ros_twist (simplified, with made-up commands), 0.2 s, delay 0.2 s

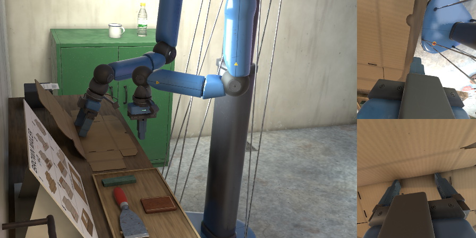R 483 -113 19, 39 -6 -92, -15 -99 0, 93. L 305 47 28, -1 0 -100, -100 10 1, 0. Base. Camera 943 1462 708, -45 -81 -37, -88 46 6

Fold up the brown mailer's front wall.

right_twist: {linear: {x: 0.000, y: 0.000, z: 0.000}, angular: {x: 0.00, y: 0.00, z: 0.00}}
right_gripper: {position: 0.094}
left_twist: {linear: {x: 0.005, y: 0.002, z: 0.001}, angular: {x: 0.00, y: 0.00, z: 0.00}}
left_gripper: {position: 0.000}
cmd_vel: {linear: {x: 0.000, y: 0.000}, angular: {z: 0.00}}
